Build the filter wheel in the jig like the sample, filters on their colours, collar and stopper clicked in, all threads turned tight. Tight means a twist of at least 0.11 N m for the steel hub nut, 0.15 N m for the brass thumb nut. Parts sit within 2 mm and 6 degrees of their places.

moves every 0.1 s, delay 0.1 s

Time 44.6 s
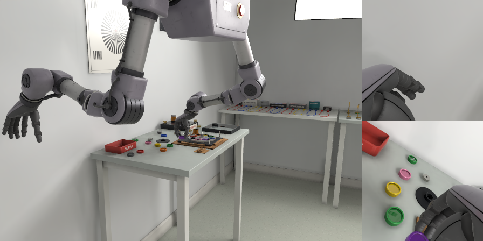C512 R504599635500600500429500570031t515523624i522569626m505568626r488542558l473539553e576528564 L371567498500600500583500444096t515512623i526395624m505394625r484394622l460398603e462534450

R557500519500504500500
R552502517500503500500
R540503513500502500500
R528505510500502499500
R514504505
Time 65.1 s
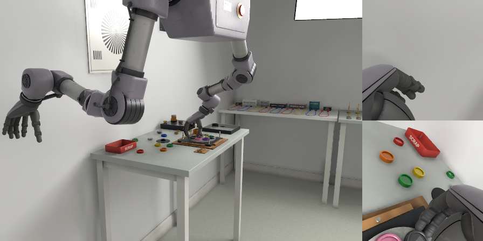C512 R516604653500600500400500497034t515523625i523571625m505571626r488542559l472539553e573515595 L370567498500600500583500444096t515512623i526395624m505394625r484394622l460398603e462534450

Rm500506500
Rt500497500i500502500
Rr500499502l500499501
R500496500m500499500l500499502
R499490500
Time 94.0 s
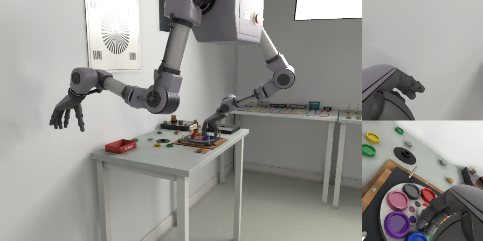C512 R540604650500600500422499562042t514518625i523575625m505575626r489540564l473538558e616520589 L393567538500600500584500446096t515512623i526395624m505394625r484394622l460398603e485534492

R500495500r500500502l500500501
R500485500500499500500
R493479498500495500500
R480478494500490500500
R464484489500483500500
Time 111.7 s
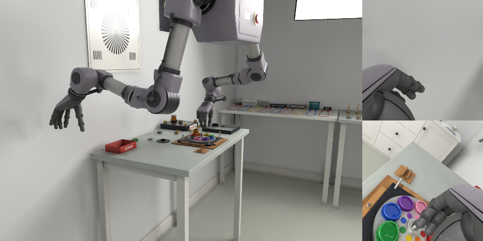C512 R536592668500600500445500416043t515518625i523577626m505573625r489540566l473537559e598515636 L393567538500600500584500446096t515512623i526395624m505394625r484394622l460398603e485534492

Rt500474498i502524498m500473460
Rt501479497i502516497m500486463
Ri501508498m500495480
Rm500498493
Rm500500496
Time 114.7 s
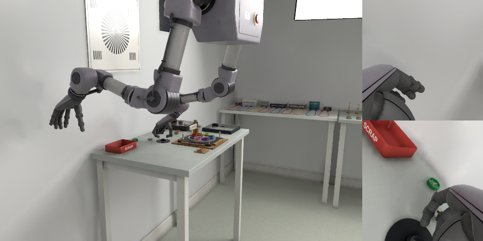C512 R474610663500600500400500505021t516521608i523571610m505543574r489540566l473538560e551533611 L393567538500600500584500446096t515512623i526395624m505394625r484394622l460398603e485534492

R499510500
R499508500
R500504500
hold
hold
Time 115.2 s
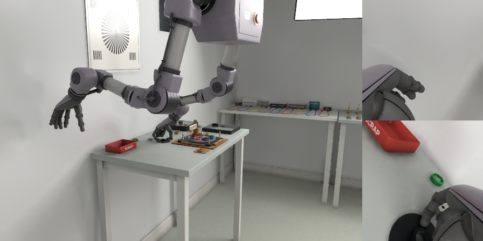C512 R474614663500600500400500506021t516521608i523571610m505543574r489540566l473538560e549532612 L393567538500600500584500446096t515512623i526395624m505394625r484394622l460398603e485534492

hold
Rt500502500i500498500
Rt500505500i500495500
hold
Ri500495500
Ri500495500
Rt500498500i500499500
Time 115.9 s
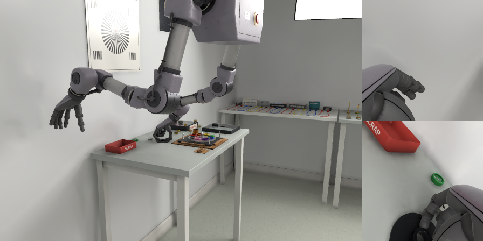C512 R474614663500600500400500505014t516525608i523566610m505543574r489540566l473538560e549532612 L393567538500600500584500446096t515512623i526395624m505394625r484394622l460398603e485534492

Rt500500499i500498498m500500499r500500499l500500499
Rt501505498i500496497m500500497r500500497l500500497
Rt501508498i500494497
R500494500m500500497r500500497l500500497
R501487500t500507498i499492498m500500497r500500497l500500498
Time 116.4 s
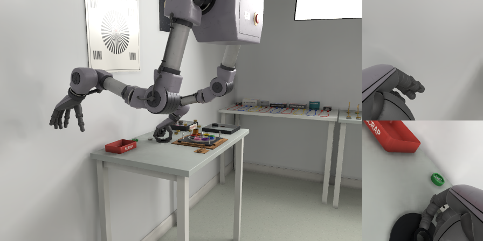C512 R474614663500600500400500505013t516526608i522564608m505543572r489540563l473538557e549532612 L393567538500600500584500446096t515512623i526395624m505394625r484394622l460398603e485534492

R508476500500502500500m500500497r500500497l500500498
R518468499500504500500t501507498m500500497r500500497l500500498
R534468497500507500500m500500497r500501497l500501498
R547472496500510500500i499492496m500500497l500501498
R554480495500512500500m500500497r500501498l500501498
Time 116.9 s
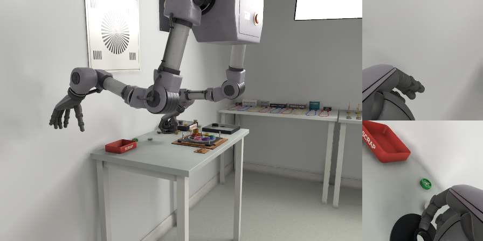C512 R484600662499600500401499513012t515527608i522564610m505544567r488541559l473538554e562535608 L393567538500600500584500446096t515512623i526395624m505394625r484394622l460398603e485534492

R557487496500513500500t501508498m500500497r500501498l500501498
R557493496499513500500m500501498
R558496495499513500500
R556501495500513500500m500501499r500501499l500501499
R550504496500512500500
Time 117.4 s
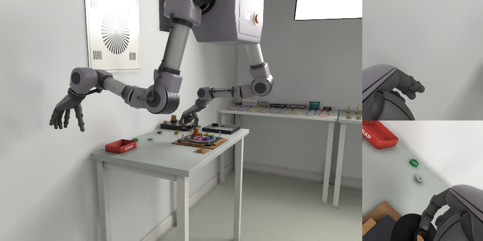C512 R514594660500600500407500536012t515527608i522564610m505544563r488542556l472539551e596530603 L393567538500600500584500446096t515512623i526395624m505394625r484394622l460398603e485534491

R539507497500509500500
R526508498500506500500t502505498i500494497
R513506499t502503499i500496498
R505503500500501499500m500500501r500500501l500500501
Rm500500502
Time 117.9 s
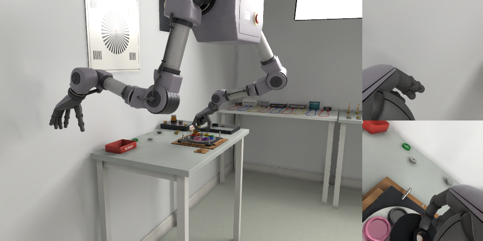C512 R529597658500600500412500547013t516526608i522564610m505545563r488543556l472540551e611522601 L393567537500600500584500446096t515512623i526395624m505394625r484394622l460398603e485534492

Rt500503499r500499502l500499502
hold
hold
R499507500
R499513500
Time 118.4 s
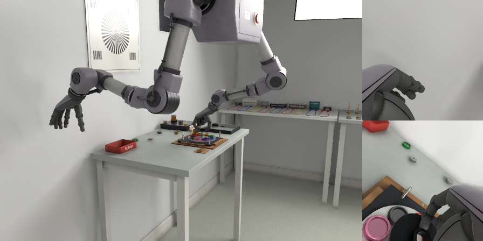C512 R529599658500600500412500547013t515526608i522564610m505545565r488542558l472539553e611523601 L393567538500600500584500446096t515512623i526395624m505394625r484394622l460398603e485534492

R499513500
R500510500
R501508500
R500507500
R500506500
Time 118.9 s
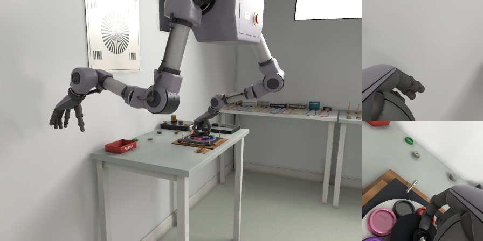C512 R529604658500600500412500547013t515526608i522564610m505545565r488542558l472539553e608525599 L393567538500600500584500446096t515512623i526395624m505394625r484394622l460398603e485534492

R500505500
hold
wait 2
Ri500497499
Rt500501500i500499500
Rt500499500i500501500
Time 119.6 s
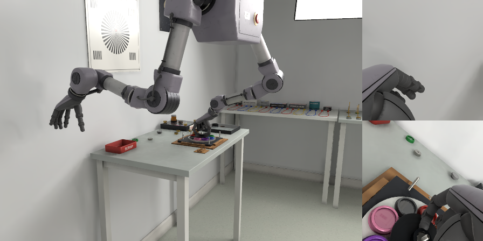C512 R529605658500600500412500547013t515526608i522564609m505545565r488542558l472539553e607525599 L393567538500600500584500446096t515512623i526395624m505394625r484394622l460398603e485534492

hold
Rt500499500i500501500
Rt500499500i500501500
Rt500496500i500503500
Rt500495500i500507500m500499503r500499502l500499502
Rt500497500m500499505r500499505l500499504
Ri500505500m500500506r500499506l500499505
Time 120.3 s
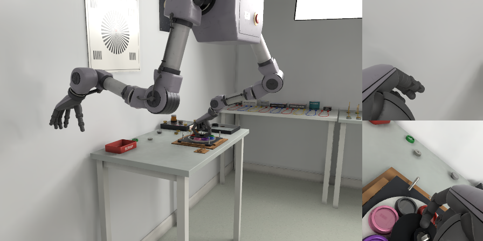C512 R529605658500600500412500547021t515521608i523570609m505544566r488541559l473539554e607525599 L393567538500600500584500446096t515512623i526395624m505394625r484394622l460398603e485534492

R500499500t500501500m500500506r500499505l500499504
R500492500
R500485500i500499500r500500502
R500482500m500500501l500500501
R500484500
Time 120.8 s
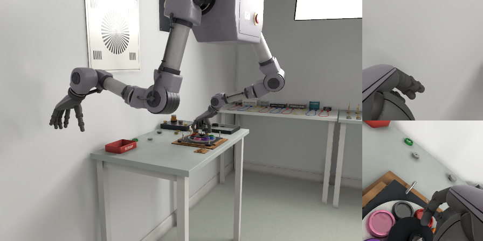C512 R529601658500600500412500547022t515521608i523573609m505544573r489540565l473537559e609524600 L393567538500600500584500446096t515512623i526395624m505394625r484394622l460398603e485534492

R500491500i500499500
hold
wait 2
Rt500498504i500504506m500500505
Rt500490512i501514514m500504523
Rt500477515i502526514m500527543
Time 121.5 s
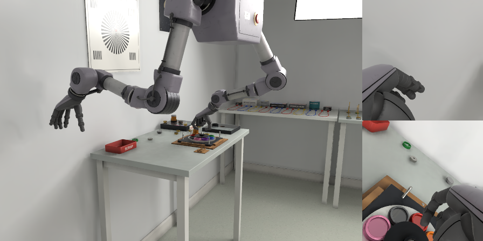C512 R529598658500600500412500547022t515521609i523573611m505544575r489540566l473537559e611523601 L393567538500600500584500446096t515512623i526395624m505394625r484394622l460398603e485534492

Rt500472510i502524508m500552543
Rt500478503i502518501m500554525
Rm500536506
Rt500496499m500516500
hold
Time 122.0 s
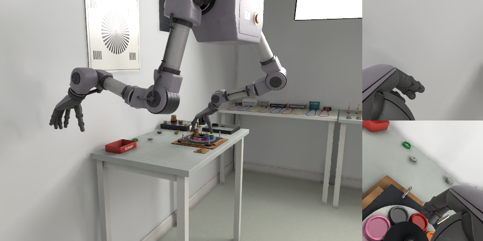C512 R529598658500600500412500547096t515490623i526605625m505601626r489540566l473537559e611523601 L393567538500600500584500446096t515512623i526395624m505394625r484394622l460398603e485534492

hold
R497494500t500506502i500498501m500498500
R491488501t500509502i499495501m500494500
R475487504t500511501i499492500m500491500
R459491506t500511500i499491500m500490500
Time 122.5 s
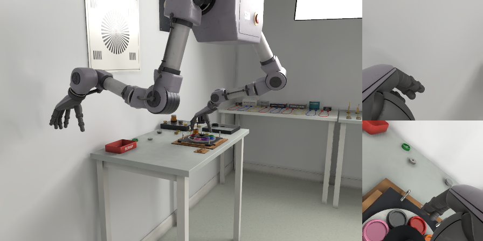C512 R527595658500600500412500547094t515493625i525601626m505604625r489540566l473537559e611523601 L393567538500600500584500446096t515512623i526395624m505394625r484394622l460398603e485534492

R446496506t500509499i499491499m500490499
R442501506t500509500i499490500m500490500
R440504508t500509500i499490500m500490500
R440505508t500510500i499489500m500489500
R441506508t500510500i499489500m500489500
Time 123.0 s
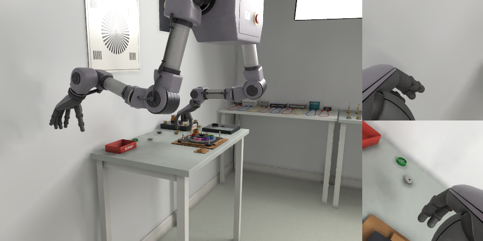C512 R501594662500600500412500547062t515509625i524585626m505587625r489540566l473537559e583534600 L393567537500600500584500446096t515512623i526395624m505394625r484394622l460398603e485534492

R441508507t500509500i499494500m500489500
R441510507t500502500i500495500m500495500
R442511507t500503500i500497500m500496500
R448513506m500499500
R455514506t501507498i500496499m500496499r500500498l500500499
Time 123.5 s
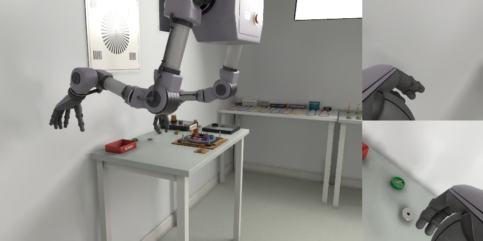C512 R469599666500600499412501547040t515519625i523574625m505574625r489540566l473537559e549534603 L393567538500600500584500446096t515512623i526395624m505394625r484394622l460398603e485534492

R469514504t500501500i500499500m500499500r500500501l500500501
R483511503r500500501l500500501
R494508500
R499503500
Rl500500499
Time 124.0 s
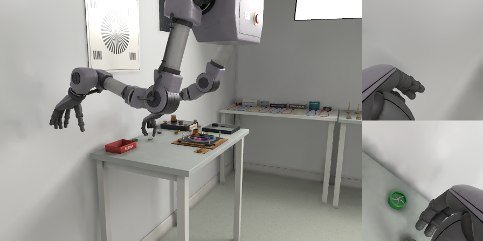C512 R454605668500600500412500547036t515521625i523572625m505572625r489540566l473537560e532528608 L393567538500600500584500446096t515512623i526395624m505394625r484394622l460398603e485534492

hold
hold
hold
R500501501
R500503501
R500506501
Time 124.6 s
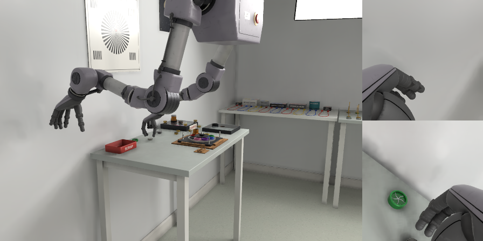C512 R454606669500600500412500547036t515521625i523572625m505572625r489540566l473537559e532528608 L393567538500600500584500446096t515512623i526395624m505394625r484394622l460398603e485534492

R500510500
R500511500
R500509500
R500505500
hold
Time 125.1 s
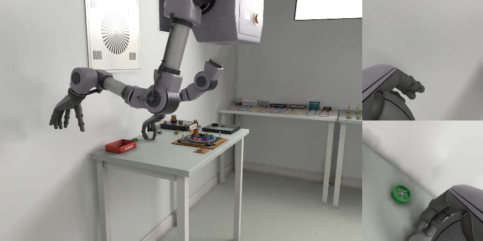C512 R454610669500600500412500547036t515521625i523572625m505572625r489540566l473537559e530526610 L393567538500600500584500446096t515512623i526395624m505394625r484394622l460398603e485534492

hold
Rt500503500i500498500m500499500
Rt500506500i500495500m500495500
Ri500495500
Rt500505500i499495500m500495500
Rt500505500i499495500m500495500
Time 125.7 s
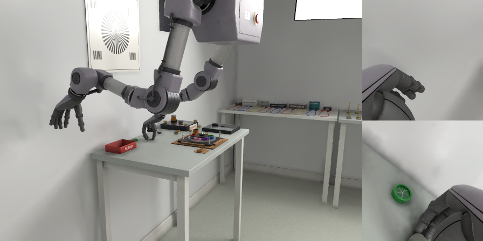C512 R455610669500600500412500547026t515526625i522567625m505568625r489540566l473537559e530526610 L393567538500600500584500446096t515512623i526395624m505394625r484394622l460398603e485534492

Rt500505500i499495500m500495500
Rt500500499i500499500m500495500
Rt500504499i500497499m500499500
Rt501510497i500495498m500498498r500500498l500500499
Rt501516496i499493498m500496498r500500497l500500497
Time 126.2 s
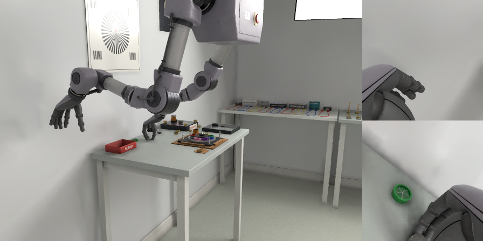C512 R455610669500600500412500547021t515528625i522564626m505563626r489540566l473537559e530526610 L393567538500600500584500446096t515512623i526395624m505394625r484394622l460398603e485534492

R500499500m500495498r500500497
R500494500i499492498r500500497l500500498
R503489500500497500500m500494498r500500497l500500498
R516482499500489500500r500500497l500500498
R530478498500479500500r500500497l500500498
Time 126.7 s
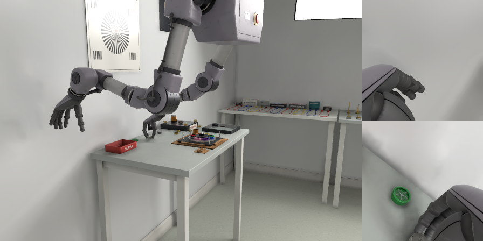C512 R455607668500600500410500544019t514530624i522565626m505564625r489540561l473538555e532527609 L393567537500600500584500446096t515512623i526395624m505394625r484394622l460398603e485534492

R545479496500469500500t503515496i499491498r500501497l500501498
R553481495499461500500r500501497l500501498
R556485495499458500500l500501498
R557487495499457500500
R558490494499457500500t501514496r500501499l500501499
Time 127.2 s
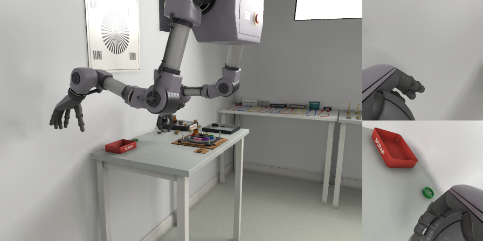C512 R480597666500600501401500484019t515530624i522565626m505563625r488541557l473539552e557532615 L393567538500600500584500446096t515512623i526395624m505394625r484394622l460398603e485534491

R559491495499457500500
R559493495499458500500
R558494495499458499500
R555496495499460499500
R551496496499462499500
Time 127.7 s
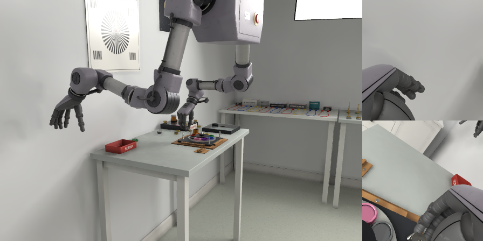C512 R511593662500600501441501420019t515530624i522565626m505563625r488542556l472539551e576527627 L393567538500600500584500446096t515512623i526395624m505394625r484394622l460398603e485534491

R540498497499471499500
R530500498499479499500
R515501499499489499500
R507501500
R501500500500499500500
